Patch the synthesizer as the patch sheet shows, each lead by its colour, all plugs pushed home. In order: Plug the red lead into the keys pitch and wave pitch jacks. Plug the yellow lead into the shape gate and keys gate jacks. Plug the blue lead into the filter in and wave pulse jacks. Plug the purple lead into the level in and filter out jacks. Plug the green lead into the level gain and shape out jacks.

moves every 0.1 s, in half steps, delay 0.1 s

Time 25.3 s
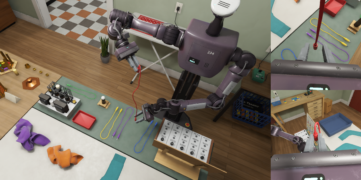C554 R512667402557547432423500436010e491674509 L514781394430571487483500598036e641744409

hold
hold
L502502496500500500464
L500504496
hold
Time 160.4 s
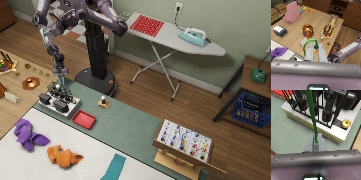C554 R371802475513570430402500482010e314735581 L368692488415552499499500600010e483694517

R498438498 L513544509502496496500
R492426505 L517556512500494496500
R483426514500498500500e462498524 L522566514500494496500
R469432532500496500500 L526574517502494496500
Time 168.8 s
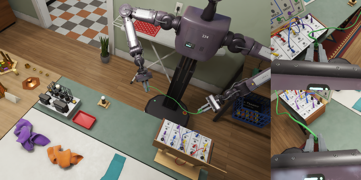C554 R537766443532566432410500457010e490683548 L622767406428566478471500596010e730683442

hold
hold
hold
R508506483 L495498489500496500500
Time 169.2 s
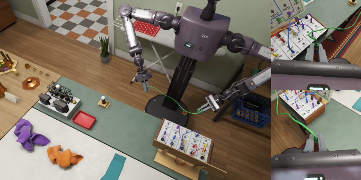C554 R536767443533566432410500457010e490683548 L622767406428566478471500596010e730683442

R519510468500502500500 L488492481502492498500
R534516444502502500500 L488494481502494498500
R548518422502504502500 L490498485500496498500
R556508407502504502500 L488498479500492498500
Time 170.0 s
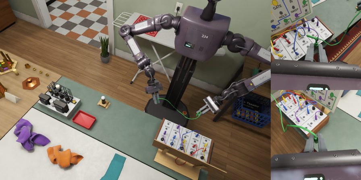C554 R556766414528568432408500461010e495716520 L617764398433568470459500591010e728691440

R555518413502504500500 L480516466502484496500
R553550416502504500500 L481522470502486496500
R548574424 L483526472500488498500
R538584440500502500500 L483530474500490498500
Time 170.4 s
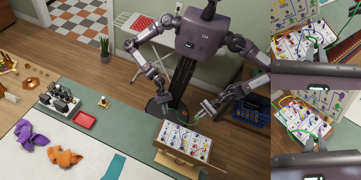C554 R569772396526569433407500464010e506727501 L613767391438570464450499586010e724701437

R527586455500504500500 L485532477500490498500
R513580474 L488528483500492498500
R503566488 L491520487500494498500
R498548496 L491516489500494500500
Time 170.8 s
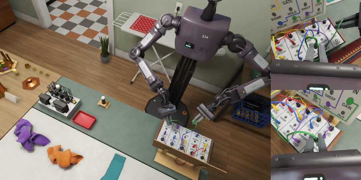C554 R575789387525570433406500466010e514732495 L611773387441571461444500583010e720707436

R498532500 L491514491500496500500
R496518498 L495510492
hold
hold
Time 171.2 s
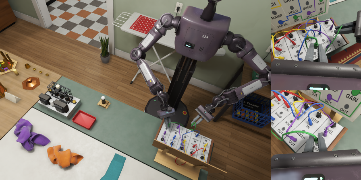C554 R575794387525570433406500466010e515733495 L610775385442571459442500582010e719709436

L496502498
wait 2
R496502498 L496502498
R494502499
L496502498
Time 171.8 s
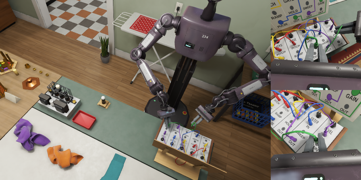C554 R574794388525570433406500466010e515733495 L610775385442571459442500582010e719709436

hold
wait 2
R498506498
R498510500498500500500
R500512500
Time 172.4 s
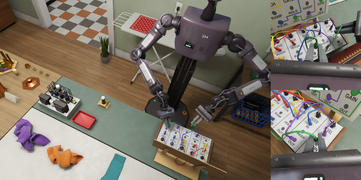C554 R574795388525569432406500465010e515733496 L610775385442571459442500582010e719709436

R498514498
R498516498
R498516498
R498514498
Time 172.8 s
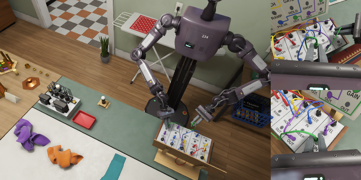C554 R575797388525569432406500466010e516733496 L610775385442571459442500582010e719709436

R498514498
R498514498
R498518498
R498520496
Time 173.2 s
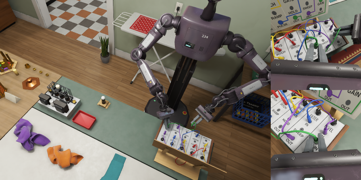C554 R574799388525569432406499466010e516734496 L610775386442571459442500582010e719709436

R500520496
R500522496
R500524496
R500526496
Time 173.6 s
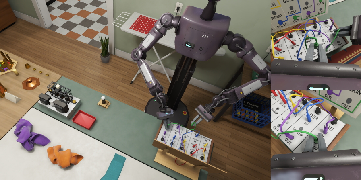C554 R574800388525568431406499466010e517734495 L610775386442571459442500582010e719709436

R500530496
R500534496 L497504492
R500536496
R498534498
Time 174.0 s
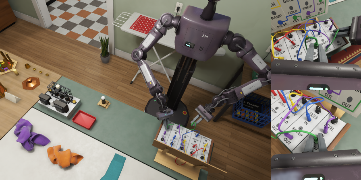C554 R574801388525568431406500466010e517734495 L610774386442571459442500582010e719709436

L497504494
hold
hold
R498518498
R498506498504498502516
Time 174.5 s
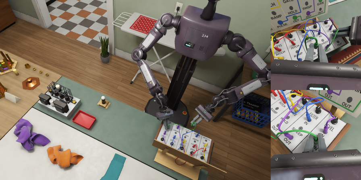C554 R574801388525568431406500466010e517734495 L610775386442571459442500582010e719710436

R500504498
hold
hold
hold
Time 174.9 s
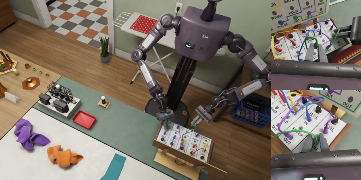C554 R575801388525569432406500465026e517734495 L610775385442571459442500582010e719709436

hold
R496502498 L496506498
R494496503 L496518496
R491486511 L496532496
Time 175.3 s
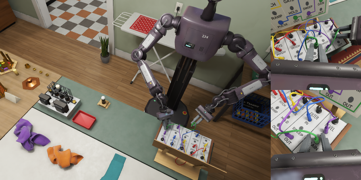C554 R575801388525569432406500465026e516734496 L610775385442571459442500582010e719710436

R488470523 L498552498
R486456534 L498566500
R480448540 L498568498
R472442541 L498562498
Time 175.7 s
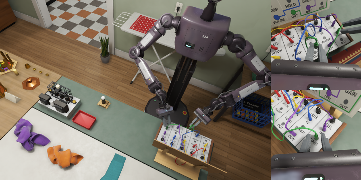C554 R572792394525569432406500465026e509730502 L610787385442571459442500582010e716715437

R458444541 L498544498
R442446541 L496528498
R432454538 L498514496
R429462532 L498506498
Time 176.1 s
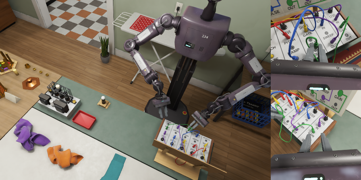C554 R562779404525569432406499465026e499721513 L610794385442571459442500582010e715718438

R446474522
R465486512
R482494502
hold
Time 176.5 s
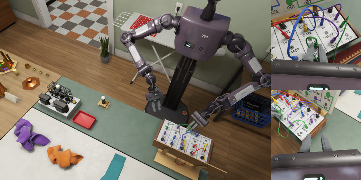C554 R551773409525569432406500465026e495716518 L610795386442571459442500582010e715718438

hold
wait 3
R500504498 L500504498
R500506498
hold
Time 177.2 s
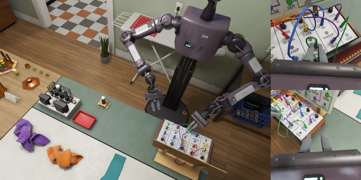C554 R552773409525569432406500465026e495716518 L610795385442571459442500582010e715718438

L500504496
hold
hold
L498506498502500498500
L498508498
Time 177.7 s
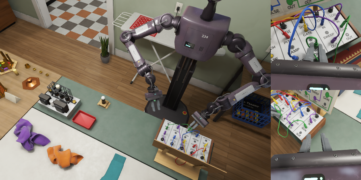C554 R552773409525569432406500465026e495716518 L610795385442571459442500582010e715718438

L498512498502500498500
L498514498
L498514496
L498514498
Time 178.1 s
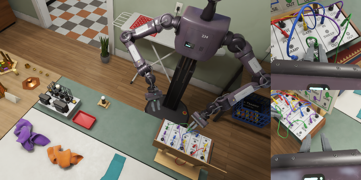C554 R552773409525569432406500465026e495716518 L610797385443572460442500582010e714719438

L500516498
L500516498
L498514498
L498514498
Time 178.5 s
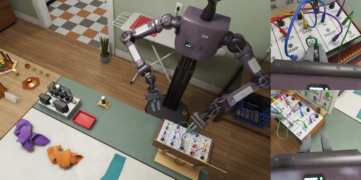C554 R552773409525569432406500465026e495716518 L610799385443572460442500582010e713720438

L500516498
L500518498
L500522498
L500524498
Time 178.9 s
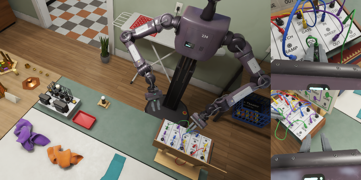C554 R552773409525569432406500465026e495716518 L610801385443571460442500582010e712721438

L500522498
L500528498
L500532498
L500534498
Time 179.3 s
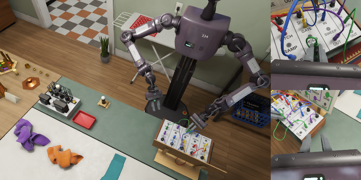C554 R552773409525569432406500465026e495716518 L610801385442571459442500582010e712722438

L500532498
L500530498
hold
hold
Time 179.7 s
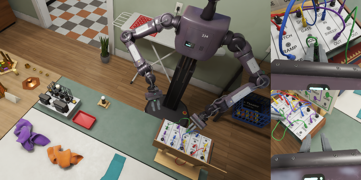C554 R552773409525569432406500465026e495716518 L610802385442570459442500582010e712722438

L500518498
L500506498505500493516
L500504498504500496500
hold
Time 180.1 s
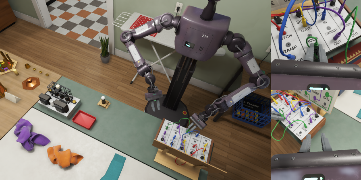C554 R551774408525569432406500465026e495716518 L610802385443572460442500582010e712722438

hold
R500502500
hold
L500502496
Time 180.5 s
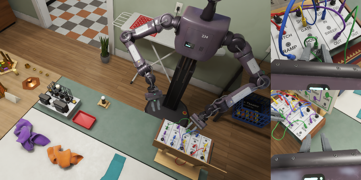C554 R552773409525569432406500465026e495716518 L610802386443572460442500582026e712722438

L504496500
L509486505
L519468512
L528454517
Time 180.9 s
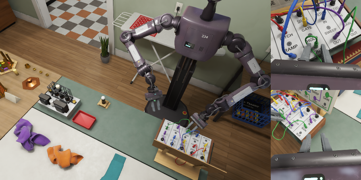C554 R552773409525569432406500465026e495716518 L612799387444572460442500582026e715718439

L531444523
L531438529
L524432538
L516430551500500502500
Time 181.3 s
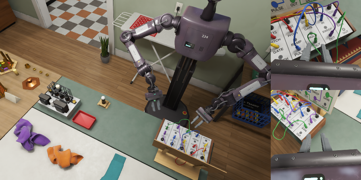C554 R552773409525569432406500465026e495716518 L619786393444572460442500582026e724704440

L506430556
L500438554498500502500
L496456541
L497474527
